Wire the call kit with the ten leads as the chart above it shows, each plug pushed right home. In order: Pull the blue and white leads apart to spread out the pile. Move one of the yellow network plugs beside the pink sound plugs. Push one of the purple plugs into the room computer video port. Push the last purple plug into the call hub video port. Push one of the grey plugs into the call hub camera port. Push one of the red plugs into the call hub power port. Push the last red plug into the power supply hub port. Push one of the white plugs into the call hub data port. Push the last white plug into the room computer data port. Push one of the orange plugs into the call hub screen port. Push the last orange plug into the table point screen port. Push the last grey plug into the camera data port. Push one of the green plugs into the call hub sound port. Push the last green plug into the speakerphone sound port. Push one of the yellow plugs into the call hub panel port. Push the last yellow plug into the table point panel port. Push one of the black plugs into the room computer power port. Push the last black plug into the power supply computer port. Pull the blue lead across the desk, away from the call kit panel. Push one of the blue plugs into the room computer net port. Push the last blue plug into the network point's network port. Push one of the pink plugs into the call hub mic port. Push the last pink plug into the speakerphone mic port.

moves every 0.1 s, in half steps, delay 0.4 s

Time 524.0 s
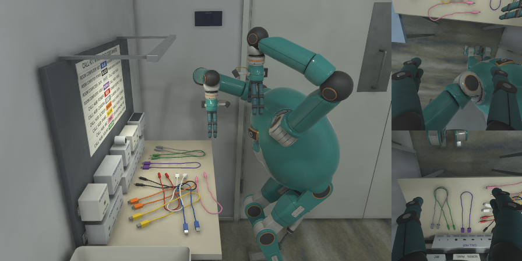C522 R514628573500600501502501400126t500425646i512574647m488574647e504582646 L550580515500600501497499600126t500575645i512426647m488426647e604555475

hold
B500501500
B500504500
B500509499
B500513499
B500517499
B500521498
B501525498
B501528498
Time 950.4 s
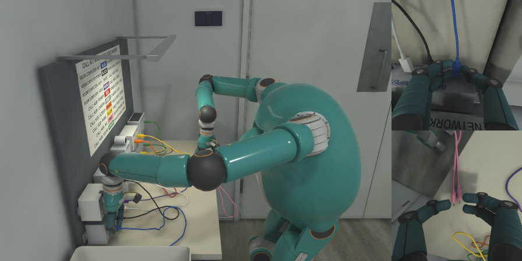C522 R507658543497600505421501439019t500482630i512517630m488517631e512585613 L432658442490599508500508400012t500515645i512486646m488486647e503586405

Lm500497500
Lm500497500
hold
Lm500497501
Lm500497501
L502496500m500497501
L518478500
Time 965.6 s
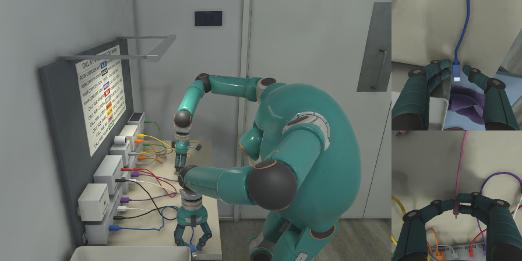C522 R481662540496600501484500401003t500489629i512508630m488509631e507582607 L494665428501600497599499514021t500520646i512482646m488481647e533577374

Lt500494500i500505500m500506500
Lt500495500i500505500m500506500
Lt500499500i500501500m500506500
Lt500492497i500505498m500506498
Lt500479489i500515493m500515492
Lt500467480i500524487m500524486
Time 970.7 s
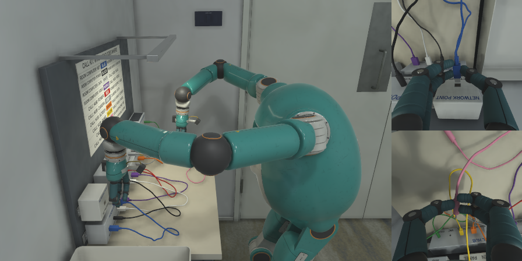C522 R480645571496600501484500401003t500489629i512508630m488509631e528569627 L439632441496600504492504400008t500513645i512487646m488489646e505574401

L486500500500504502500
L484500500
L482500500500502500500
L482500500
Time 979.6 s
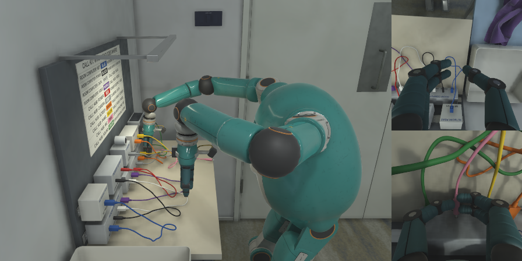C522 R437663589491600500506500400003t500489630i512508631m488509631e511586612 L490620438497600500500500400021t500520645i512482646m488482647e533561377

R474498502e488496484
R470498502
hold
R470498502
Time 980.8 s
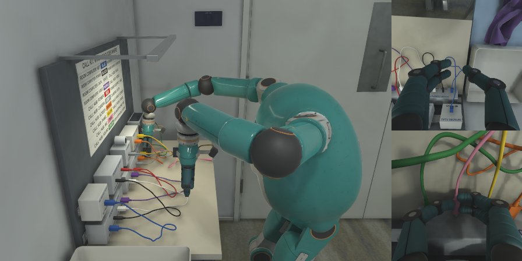C522 R436663589491600500506500400003t500489629i512508631m488509631e509586610 L490620438497600500500500400021t500520645i512482646m488482647e533561377

R500502500500500496500
R500500500500500494500
R500498500502500492500
R500498500502500494500
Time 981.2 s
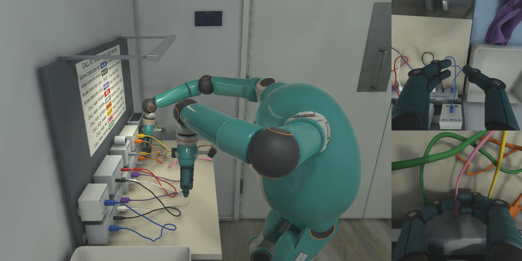C522 R436663589490600500506500400003t500489629i512508631m488509631e510585612 L490620438498600500500500400021t500520645i512482646m488482647e533561377

R498500502
R494500502
R492500502500500502500
R488500502500502504500
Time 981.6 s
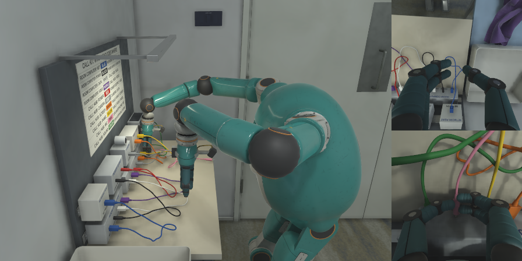C522 R436663589495600500506501400003t500489630i512508631m488509631e509586610 L490620438498600500500500400021t500520645i512482646m488482647e533561377

hold
hold
R490500502
hold
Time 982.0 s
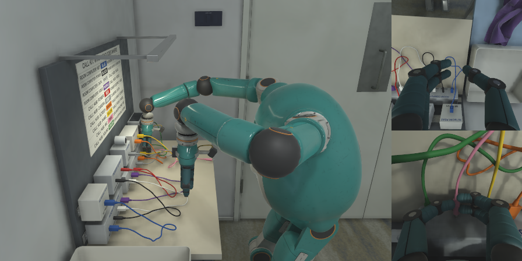C522 R436663589495600500506501400003t500489629i512508631m488509631e508586609 L490620438497600500500500400021t500520645i512482646m488482647e533561377

hold
R496500502
R500500502
hold
R500500502
hold
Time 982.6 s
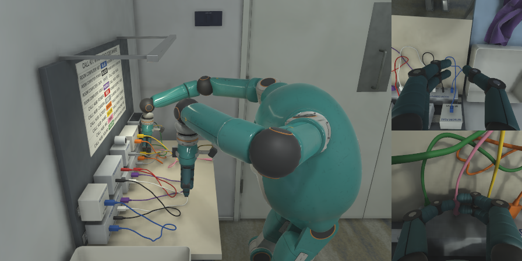C522 R436663589494600501506501400003t500489629i512508631m488509631e509586609 L490620438497600500500500400021t500520645i512482646m488482647e533561377

hold
hold
hold
R500498502500500496500
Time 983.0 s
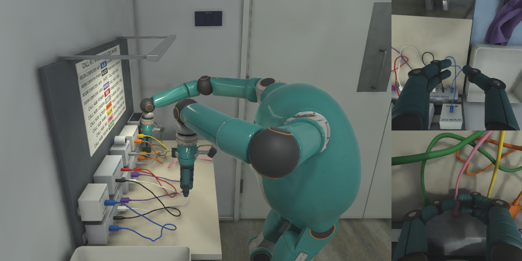C522 R436663589494600500506501400003t500489630i512508631m488509631e509586610 L490620438498600500500500400021t500520645i512482646m488482647e533561377

R500496502500500492500
R500496502498502492500
R500496500
R498498502500500498500
R496498502
R492498500500500502500
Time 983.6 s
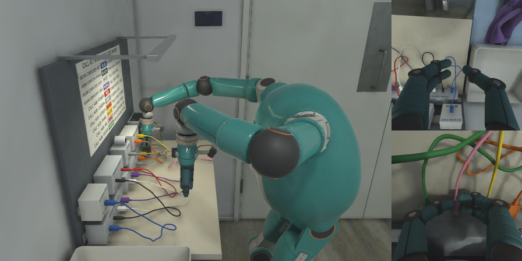C522 R436662589497600500506501400003t500489630i512508631m488509631e508586608 L490620438498600500500500400021t500520645i512482646m488482647e533561377

R490500500500502504500
hold
R492498502500500504500
hold
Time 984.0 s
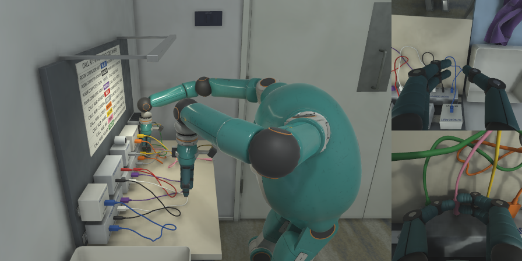C522 R436662589500600500506500400003t500489630i512508631m488509631e507586607 L490620438497600500500500400021t500520645i512482646m488482647e533561377

hold
R488498500
R486498500
R484498500
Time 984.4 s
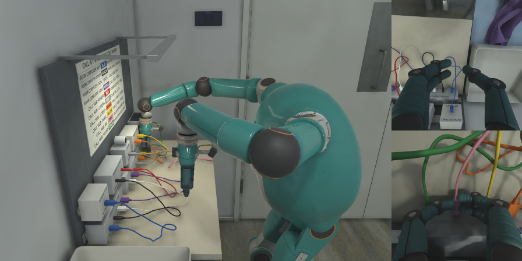C522 R436662589498600500506500400003t500489630i512508631m488509631e507586607 L490620438497600500500500400021t500520645i512482646m488482647e533561377

R482498500500500504500
R480498500
R478498500500502506500
hold
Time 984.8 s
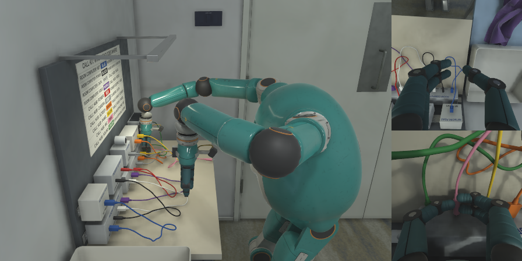C522 R436662589498600500506500400003t500489630i512508631m488509631e507587607 L490620438497600500500500400021t500520645i512482646m488482647e533561377

hold
R490498502498500504500
R500500502498500506500
R502500502
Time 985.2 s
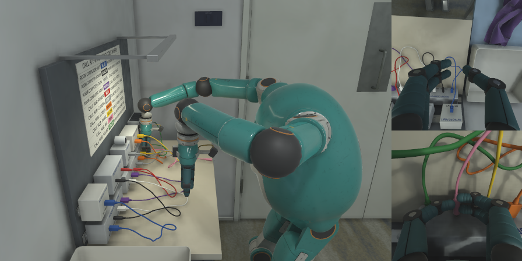C522 R436662589497600501506501400003t500489630i512508631m488509631e507587607 L490620438497600500500500400021t500520645i512482646m488482647e533561377

hold
hold
R500498500t500520485i500483489m500481488
Rt500517488i500486491m500484491
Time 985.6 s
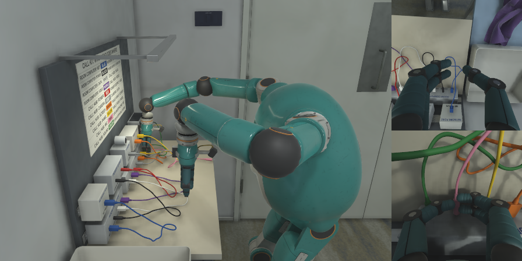C522 R436662589495600500506500400003t500489630i512508631m488509631e509586609 L490620438497600500500500400021t500520645i512482646m488482647e533561377

Rt500515490i500488493m500486492
Rt500514490i500489493m500487492
Rt500513491i500490494m500488493
Rt500511493i500491495m500489494
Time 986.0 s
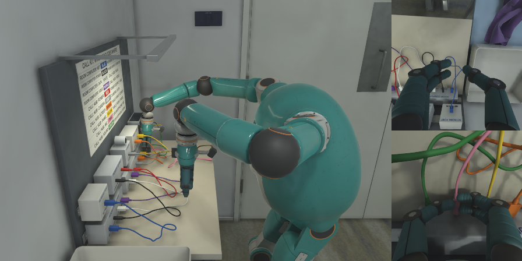C522 R436662589494600500506500400003t500489630i512508631m488509631e509586609 L490620438498600500500500400021t500520645i512482646m488482647e533561377

Rt500512493
hold
Rt500511493
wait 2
R500496500
hold
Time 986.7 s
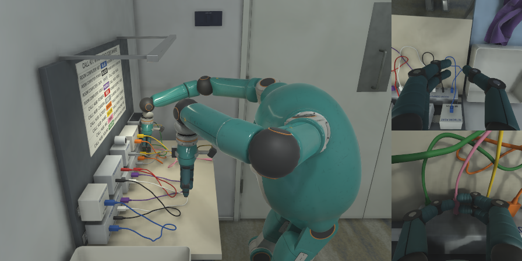C522 R436662589494600500506500400003t500488630i512508631m488509632e509586609 L490620438498600500500500400021t500520645i512482646m488482647e533561377

R500496500
Ri500492495m500490494
R498496500t500512493i500491495m500489494
R496498500
R494498498t500512492
R492498498i500491494
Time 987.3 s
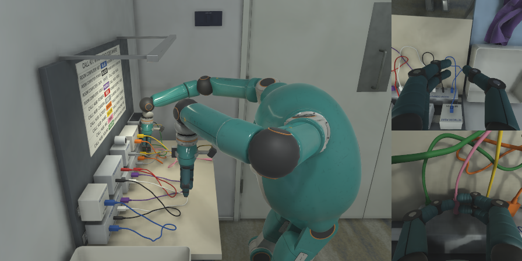C522 R436662589494600500506500400003t500488630i512508631m488509632e509586609 L490620438498600500500500400021t500520645i512482646m488482647e533561377

R490498500
R488498500
hold
hold
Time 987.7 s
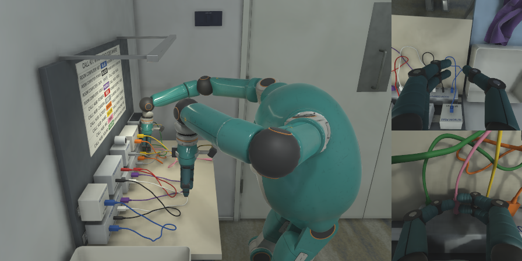C522 R436662589495600500505500400003t500488631i512508631m488509632e509586609 L490620438497600500500500400021t500520645i512482646m488482647e533561377

Rt500514490i500489493m500487492
R488496500t500520485i500484489m500482488
R486496500t500522483i500482488m500480487
R482496498i500482487
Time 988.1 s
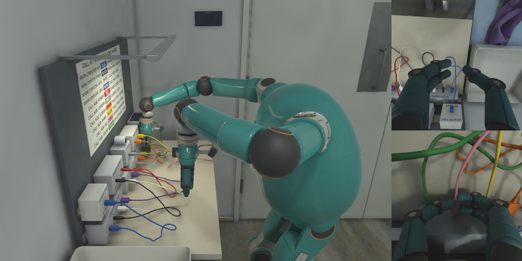C522 R436662589495600500506500400003t500488630i512508631m488510632e508586609 L490620438497600500500500400021t500520645i512482646m488482647e533561377

R480496498t500522482
R478496498
hold
hold
R496500500
